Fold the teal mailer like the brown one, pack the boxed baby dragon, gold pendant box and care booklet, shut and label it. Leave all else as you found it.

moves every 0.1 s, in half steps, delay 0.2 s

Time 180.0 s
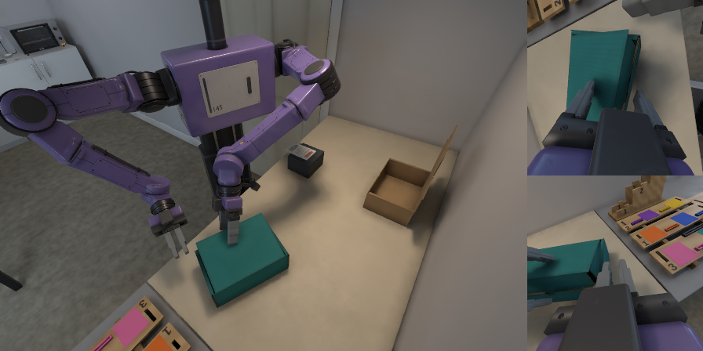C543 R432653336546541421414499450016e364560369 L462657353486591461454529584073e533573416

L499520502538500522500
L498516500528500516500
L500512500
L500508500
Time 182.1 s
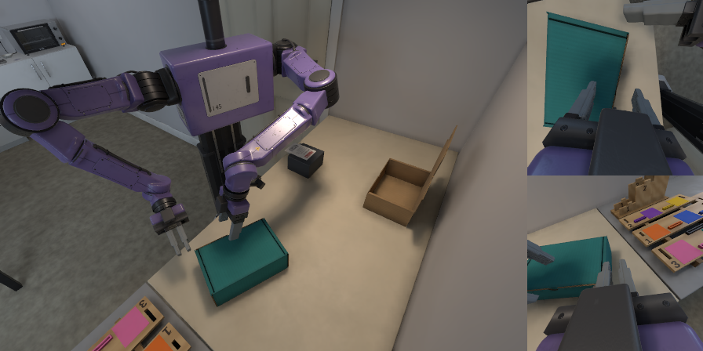C543 R433654342548541423415499447016e364560375 L462653360473595485449499586066e532577430

B436498536
L500500500 B435498538
R500500500 B435498537
B437498536
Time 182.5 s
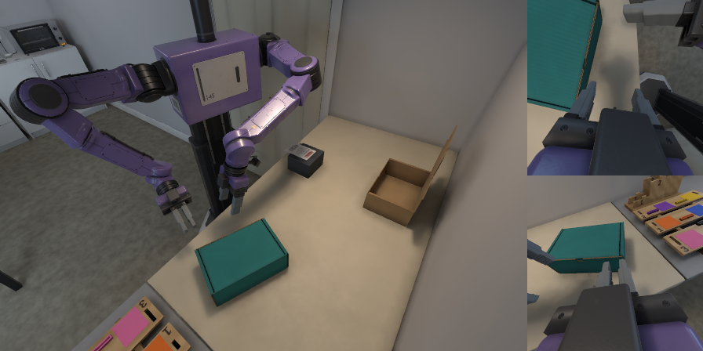C543 R433653363556541428421499438016e361560389 L459653384475595482440500580066e522577461

B442498533
B450499528
B460499522
B471499516
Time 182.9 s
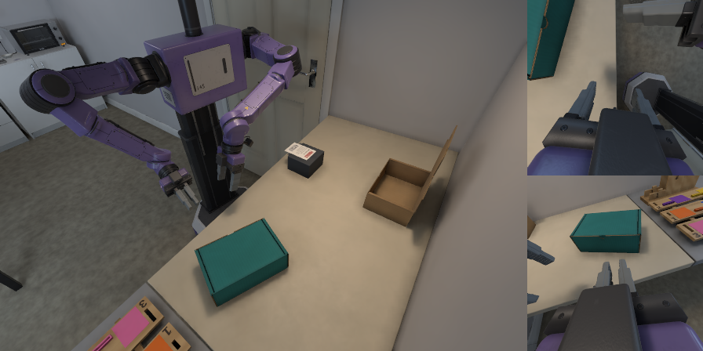C543 R431653384563540434428499430016e356560401 L455652408477595479432500574066e510577489

R501502496 L501502496 B484500510
hold
hold
hold
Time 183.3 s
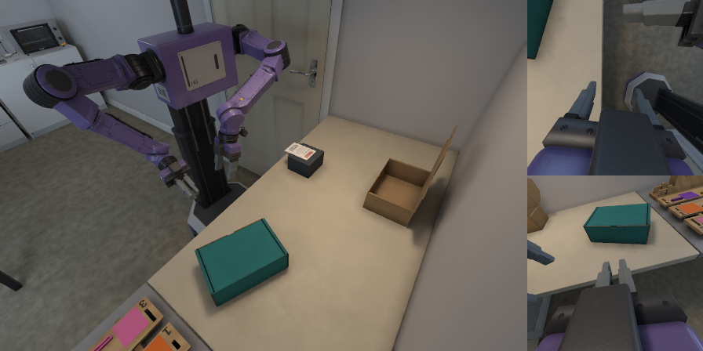C543 R429653393566540436431499428016e355560406 L452652417478595478429500571066e506577498

hold
L499498502
hold
hold
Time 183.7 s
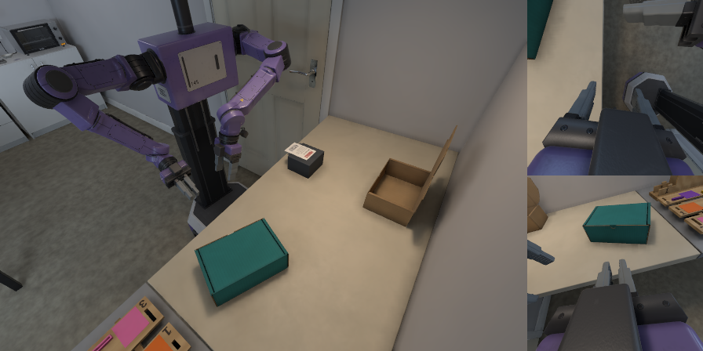C543 R430653392566541437431499428016e355559405 L452652416478595478430500571066e506577498

hold
hold
hold
hold
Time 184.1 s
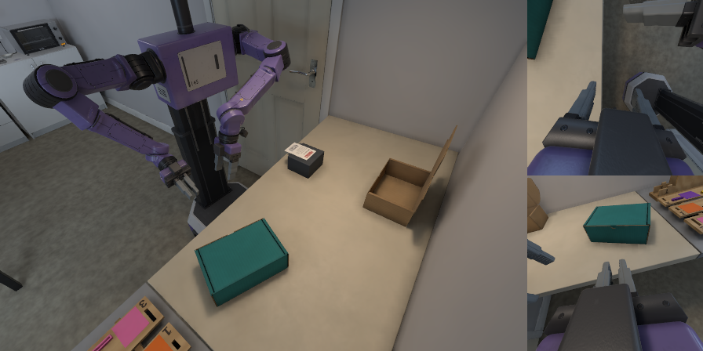C543 R430653392566541437431499428016e355559405 L452652416478595478430500571066e506577498

R523498501500486508500 L530500532493496487496
R545498498498472517497 L562500561485494473493e550442539
R565496497497462523500 L586500586481490463500e562420555
R570496500498458527500 L597500596478490460496e555420557
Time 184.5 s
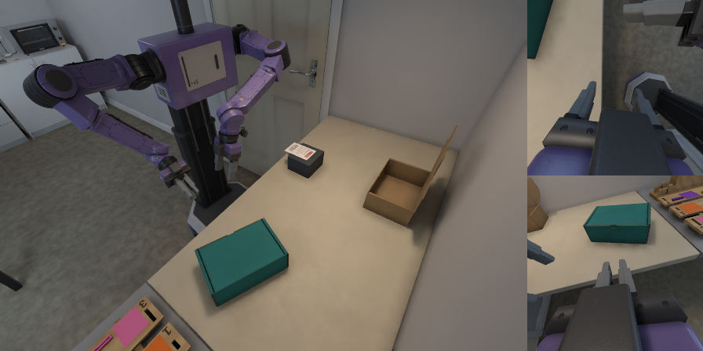C543 R430653392566541437432498427016e355559405 L453652417479595478429501571066e506577499

R570494500498458527500 L598498600478490458500e547422559
R568496500498458527500 L598498600480490458497e535432553
R567496498498458527500 L595496599480488458500e531442552
R567496498498456527497 L597496598480488458496e526452549
